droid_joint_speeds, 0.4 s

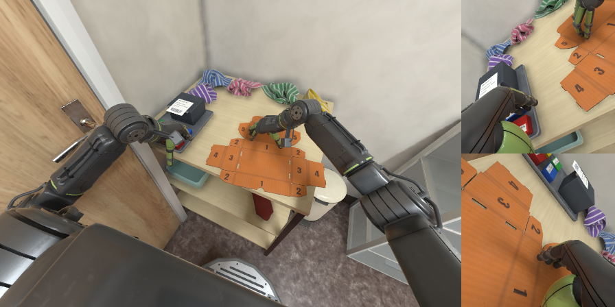R joints 63 5 -61 61 67 -63 -44, 582 63 823, 21 -7 -97, 11 99 -5, 96, tips 15 -12 123, 22 103 125, 4 106 125, -13 107 122, -28 104 102. L joints 3 52 5 136 45 -91 32, 386 313 889, 0 0 -100, -100 0 0, 96, tips 15 12 123, 21 -106 124, 4 -106 125, -13 -107 122, -28 -104 102. Torso joints 372. Base. Camera 94 29 1335, 59 22 -78, 35 -94 0

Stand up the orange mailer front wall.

[0.11, -0.01, 0.02, -0.13, 0.41, -0.20, 0.01, 0.00, 0.000, 0.000, 0.000, -0.004, 0.010, -0.003, 0.000, 0.000, 0.000, 0.000, 0.000, 0.000, 0.000, 0.000, 0.000, 0.00, 0.00, 0.00, 0.00, 0.00, 0.00, 0.00, 0.00, 0.000, 0.000, 0.000, 0.000, 0.000, 0.000, 0.000, 0.000, 0.000, 0.000, 0.000, 0.000, 0.000, 0.000, 0.000, 0.000, 0.000, 0.000, 0.000]
